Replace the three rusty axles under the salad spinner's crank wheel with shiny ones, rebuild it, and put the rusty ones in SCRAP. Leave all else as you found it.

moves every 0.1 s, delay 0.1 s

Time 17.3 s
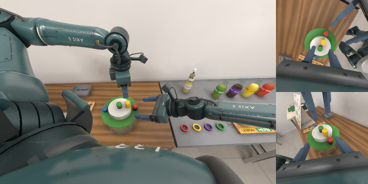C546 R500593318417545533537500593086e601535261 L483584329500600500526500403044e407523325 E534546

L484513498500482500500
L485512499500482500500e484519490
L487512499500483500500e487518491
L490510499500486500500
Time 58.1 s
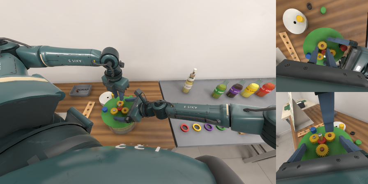C546 R476608327417545533536500593110e578550273 L474600336501600500589500454024e401537321 E534546

L501518500
L501517499
L501514499
L500511500500499500476
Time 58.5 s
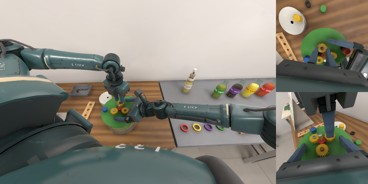C546 R476608327417545533536500593110e578550273 L475607335500600500589500454024e402538322 E534546

R500502500 L500506500
R500504500 L500502500500500500500
R500504500
R500504500
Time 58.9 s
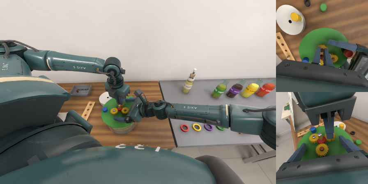C546 R476609327417545533536500593110e578551273 L475609335500600500589500454010e403539322 E534546

R500506500
R500509500
R501513500 L500498500
R502515500 L500495500
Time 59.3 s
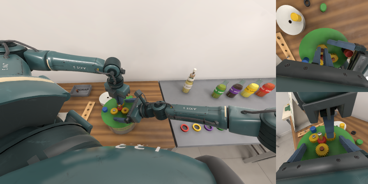C546 R475610327416543532536501593110e578553273 L475609336500600500589500454010e402539323 E534546

R503516500 L500491500
R502516499 L500488500
R502516499 L500487501
L500487501
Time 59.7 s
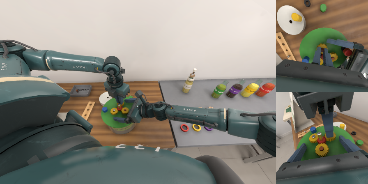C546 R475610327415542532536501593110e579555273 L475607335500600500589500454010e402538322 E534546

L500489502
L500489501
L500488501
L499489501
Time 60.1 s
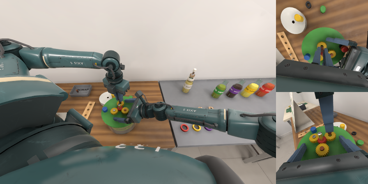C546 R475610327415541532536501593110e579555273 L475601335500600500589500454010e401538322 E534546

L499494502
L500498502
L500500502
hold
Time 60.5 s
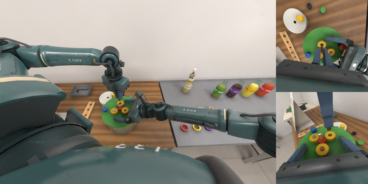C546 R475610327415541532536501593110e579555273 L475599336500600500589500454010e401537322 E534546

hold
hold
L500501502
L500501503
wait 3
R502511500 L491501506500504500500
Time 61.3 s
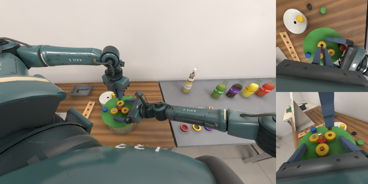C546 R475610327415541532536501593110e579555273 L475599336500600500589500454010e401537322 E534546

R502505501 L482501513500508500500
R502500501 L470504521500511500500
R501496500 L461507526500513500500
R500495500 L456510528500514501500
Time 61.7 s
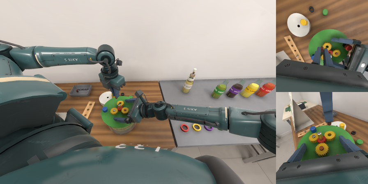C546 R476609327416544532536501593110e579551273 L466600341500600500583500444010e395538314 E534546

L456511529501515501500
L457512529501516500500
L457513529501516500500
L457513529501516501500
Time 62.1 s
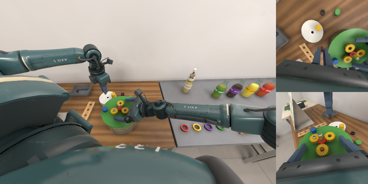C546 R476608327417545533536500593110e578550273 L448604353501600500569499427010e389538306 E534546

L457513529500516501500
L458513530500517500500
L459514529501517500500
L459516529501517501500
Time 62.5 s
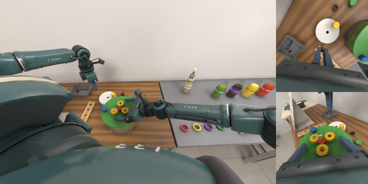C546 R476608327417545533536500593110e578550273 L430610365501600500550499413010e389538305 E534546

L459517528501516501500
L459516528501515501500
L458516528501514500500
L458517528500514500500
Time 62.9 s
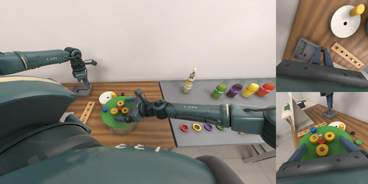C546 R476608327417545533536500593110e578550273 L412616377500600500530500404010e391539309 E534546

L459518527500514500500
L462520525501514501500e520505525
L467521522501513501500e523506527
L479524514501509501500
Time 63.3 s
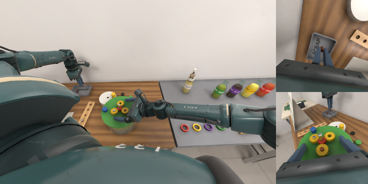C546 R476609327417545533536500593110e578551273 L396625387501600500511500401010e400542319 E534546

L491526507
L498523500
L500515499
L500507500
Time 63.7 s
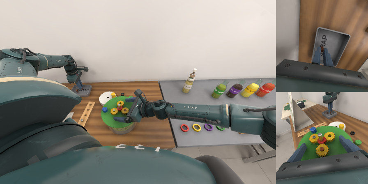C546 R476609327417545533536500593110e578550273 L392634389500600500505500400010e405545324 E534546

L501504500500500500511
hold
hold
hold
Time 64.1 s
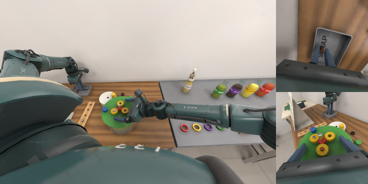C546 R476609327417545533536500593110e578550273 L392635389500600500505500400021e405546324 E534546

L500497499500500500503
L500487500
L501477498
L508473485500501500500
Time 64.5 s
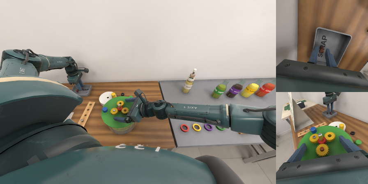C546 R476609327417545533536500593110e578550273 L392632389500600500505500400024e402543322 E534546

L516475470500502500500
L523478461500503500500
L527482457500504500500
L529488455499504500500
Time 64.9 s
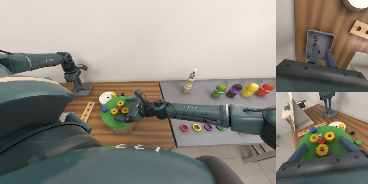C546 R476609327417545533536500593110e578550273 L399622377500600501502501400024e389539306 E534546

L529493453499503499500e482499465
L525498450e484501465
L521501447499499499500e485499463
L517503446499498500500e488498464
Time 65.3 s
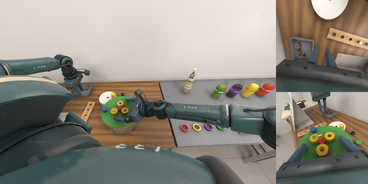C546 R476609327417545532536500593110e578550273 L410619357500600501498501400024e382539290 E534546

L514505446499497500500
L512506445499497499500
L510507446499497499500
L507508456499497500500e496496472
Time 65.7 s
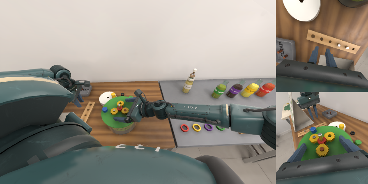C546 R476609327417545533536500593110e578550273 L416621335500600501502501400024e378536275 E534546

L505508468
L503506483
hold
hold
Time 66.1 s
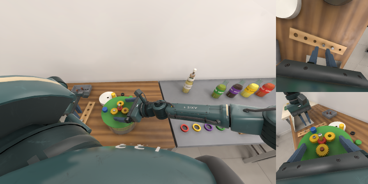C546 R476609327417545533536500593110e578550273 L418624324500600500505500400024e378536270 E534546

hold
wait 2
L500499499
hold
hold
